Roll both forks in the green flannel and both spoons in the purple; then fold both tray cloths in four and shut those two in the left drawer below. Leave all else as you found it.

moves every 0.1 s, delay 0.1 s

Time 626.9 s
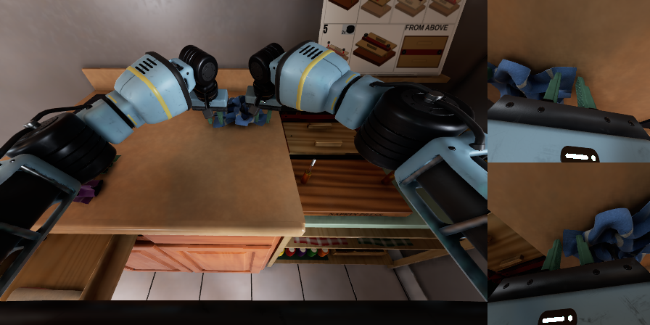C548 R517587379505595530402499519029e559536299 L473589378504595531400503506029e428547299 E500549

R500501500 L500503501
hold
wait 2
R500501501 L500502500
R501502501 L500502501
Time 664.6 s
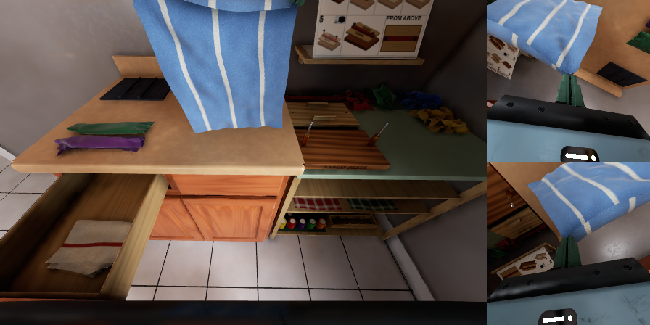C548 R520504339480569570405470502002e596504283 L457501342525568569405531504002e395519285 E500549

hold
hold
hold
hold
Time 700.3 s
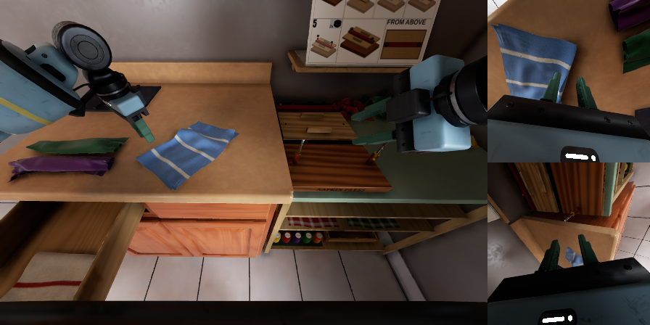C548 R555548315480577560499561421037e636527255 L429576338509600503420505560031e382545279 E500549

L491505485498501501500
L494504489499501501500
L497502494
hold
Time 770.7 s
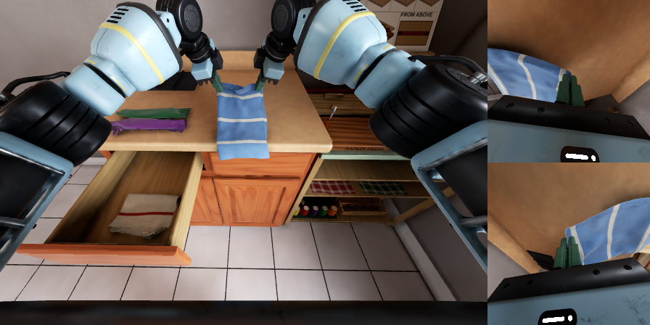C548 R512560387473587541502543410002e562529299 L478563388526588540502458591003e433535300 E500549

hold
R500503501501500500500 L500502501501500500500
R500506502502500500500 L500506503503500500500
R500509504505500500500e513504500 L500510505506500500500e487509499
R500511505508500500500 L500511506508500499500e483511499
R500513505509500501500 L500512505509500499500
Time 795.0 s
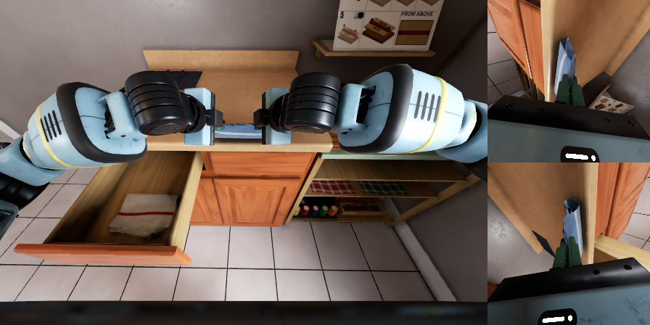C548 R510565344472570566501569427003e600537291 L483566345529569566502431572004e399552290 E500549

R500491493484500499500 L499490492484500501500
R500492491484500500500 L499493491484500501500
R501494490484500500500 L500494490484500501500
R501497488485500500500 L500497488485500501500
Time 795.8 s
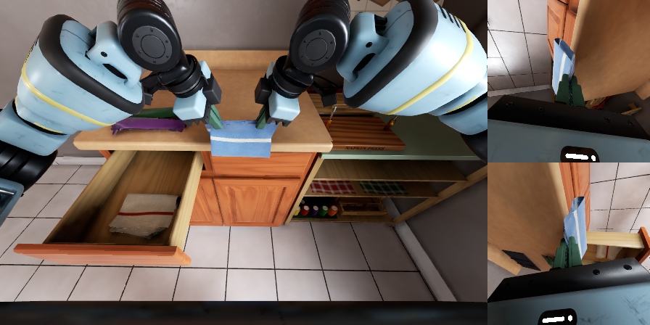C548 R510561336472591531502533406003e595531293 L484562336528591531502467594004e406545294 E500549

R501501499499500500500
hold
R500500500
hold
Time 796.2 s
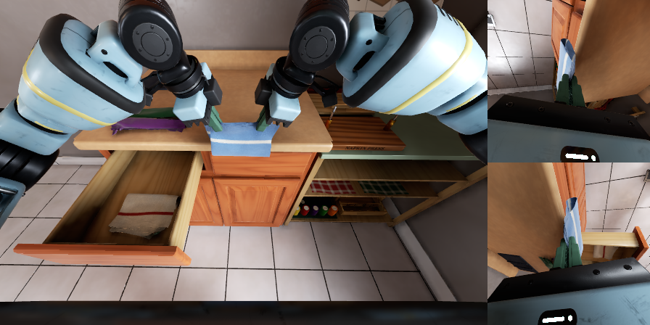C548 R510561335472591530502531405003e595532293 L484562335528591530502468595004e406545294 E500549

L499500500
hold
hold
hold
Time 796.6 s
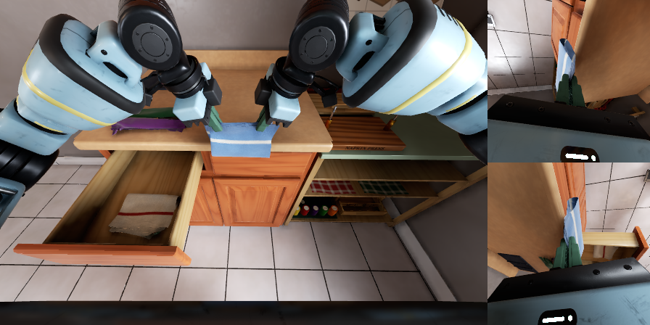C548 R510561335472591530502531405003e595532293 L484562335528591530502468595004e406545294 E500549

hold
hold
hold
hold
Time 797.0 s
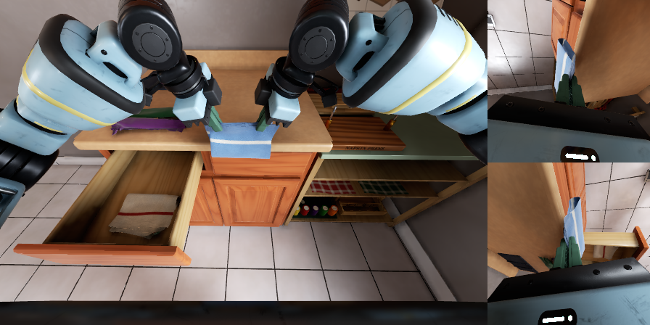C548 R510561335472591530502531405003e595532293 L484562335528591530502468595004e406545294 E500549

hold
hold
hold
B500503500
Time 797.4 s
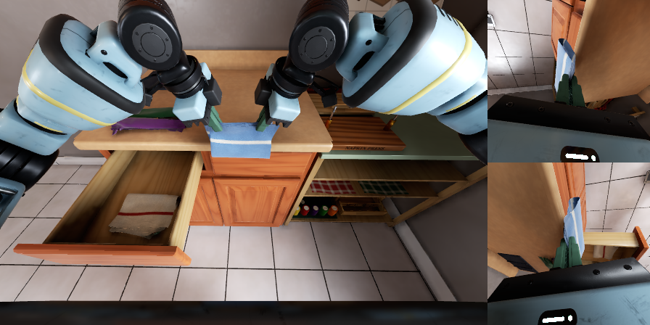C548 R510561335472591530502531405003e595532293 L484562335528591530502468595004e406545294 E500549

B500506500
B499510500
B499515500
B499519500
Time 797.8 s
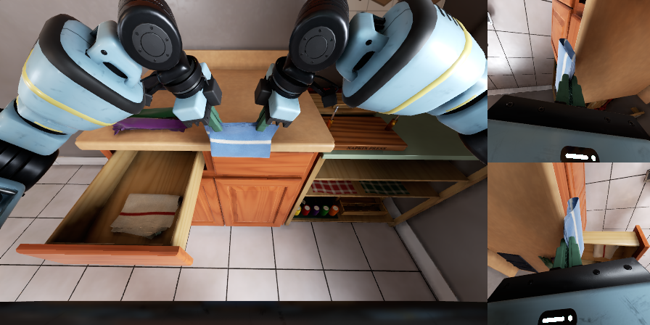C548 R510561335472591530502531405003e594532292 L484562335528591530502468595004e405545293 E500549

B499522500
B499525500
B499528500
B498530499
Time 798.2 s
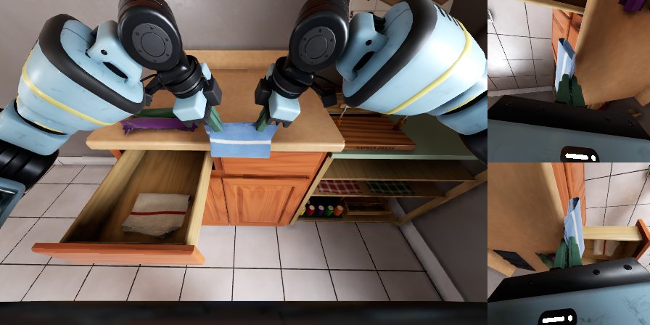C548 R510561335472591530502531405003e593532293 L484562335528591530502468595004e404545294 E500549

B498533499
B498535500
B498536500
B498537500
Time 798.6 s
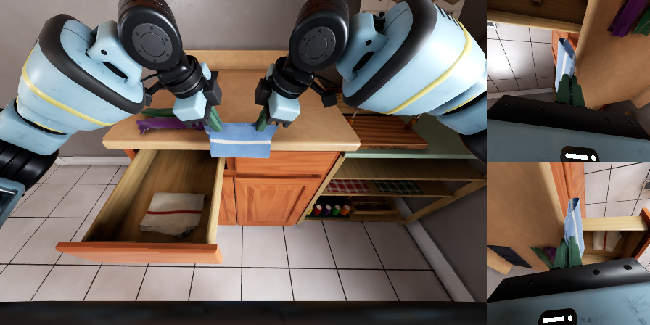C548 R510561335472591530502531405003e593532292 L484562335528591530502468595004e404545294 E500549

B498538500
B498539500
B498539500
B498538499
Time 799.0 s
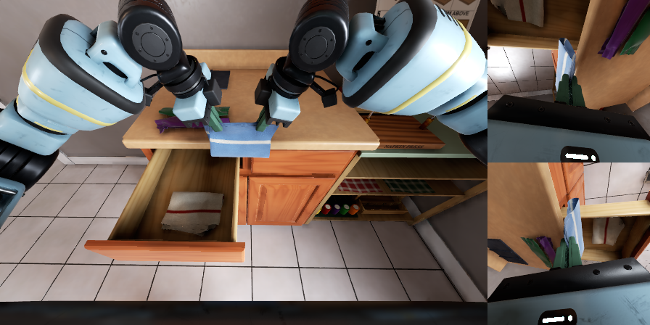C548 R510561335472591530502531405003e593532293 L484562335528591530502468595004e404545294 E500549

B498536499
B498535500
B498533500
B498532500
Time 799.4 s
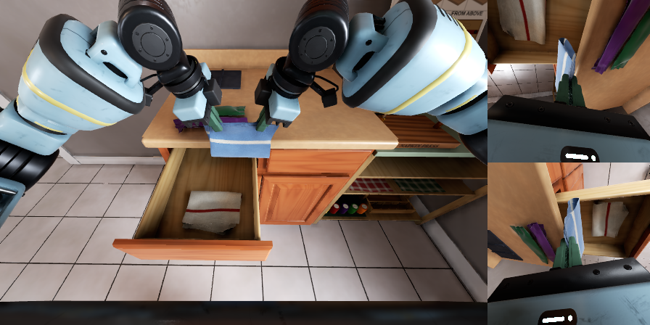C548 R510561335472591530502531405003e594532292 L484562335528591530502468595004e404545294 E500549

B498529500
B499526500
B499523500
B499519500
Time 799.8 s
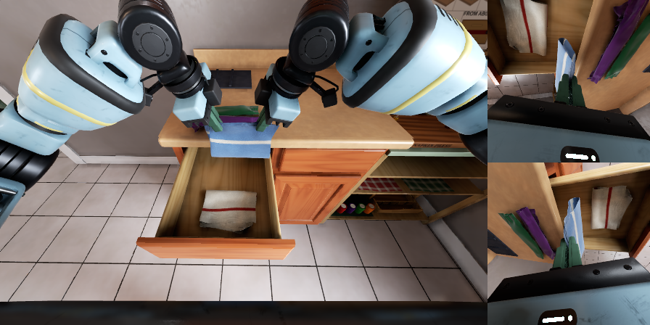C548 R510561335472591530502531405003e594532293 L484562335528591530502468595004e405545294 E500549

B499516500
B499512500
B500508500
B500504500
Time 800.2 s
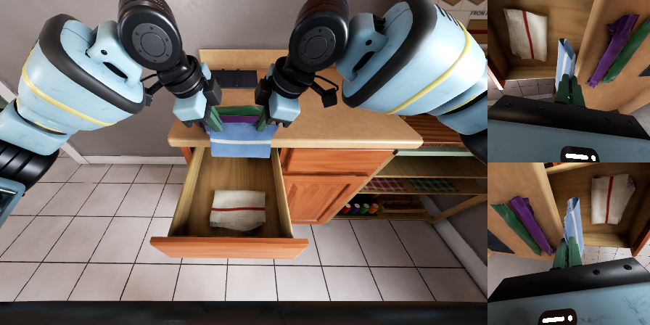C548 R510561335472591530502531405003e595532293 L484562335528591530502468595004e406545294 E500549

hold
hold
hold
hold
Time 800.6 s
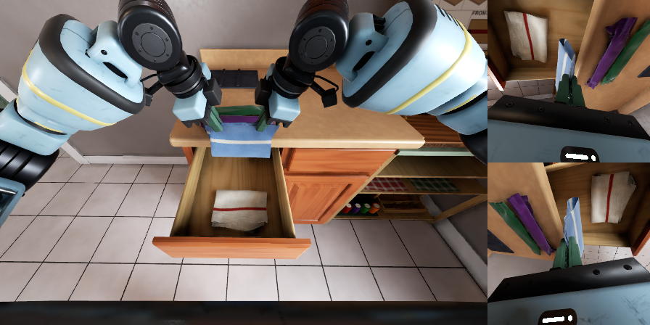C548 R510561335472591530502531405003e595532293 L484562335528591530502468595004e406545294 E500549

R500500500
R500500500 L500500500
hold
hold
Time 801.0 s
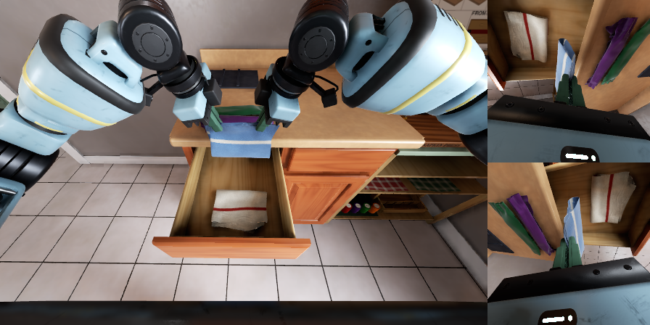C548 R510561335472591530502531405003e595532293 L484562335528591530502468595004e406545294 E500549

R500501500 L500501500
R499505500499500500500 L499505500499500500500
R499511500498500500500 L499511500498500500500
R498517500497501500500 L498517500497500501500
R498522500495501499500 L498521500495500501500
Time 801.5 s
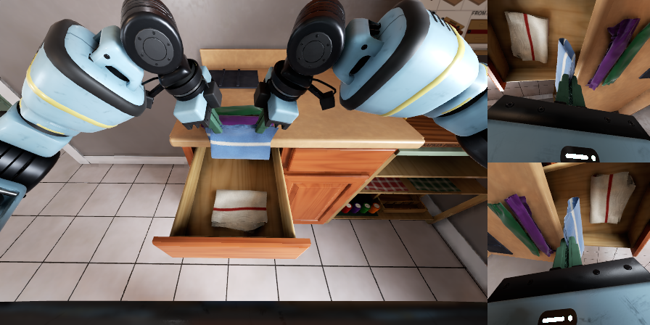C548 R510564335472592528501530404003e595534293 L484565335528592528502470595004e406548293 E500549

R497525499494501499500 L498524499494500501500
R497526499494501499500 L498526499494501501500
R498527499495501499500 L499527499495501501500
R499528499495500499500 L499527500495500501500
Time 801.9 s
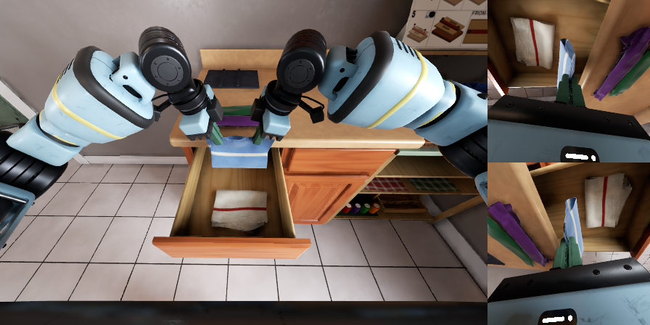C548 R508575335474594521500522402003e593540294 L483576335526594520503478598004e405553293 E500549

R499528499495500499500e497511501 L500527499495499501500
R500527499495500499500e499510500 L500527499495500501500
R500525499496500499500 L500525499496500501500
R500523499496500500500 L500523499496500501500
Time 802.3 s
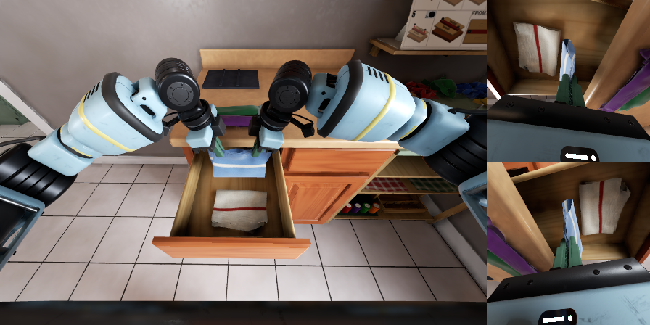C548 R508587334475596514501514401003e591545295 L482588335525596513503486599004e406559292 E500549

R500518499497500500500 L500518499497500500500
R500513499498500500500 L500513500498500500500
R500507499 L500507500
hold
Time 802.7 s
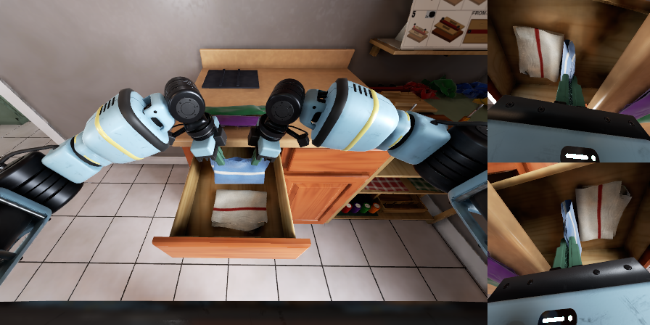C548 R508595334475596510501511401003e591548294 L482595334524597509503490599004e407562291 E500549

hold
hold
hold
R500502500 L500501500
R500504499 L500503499
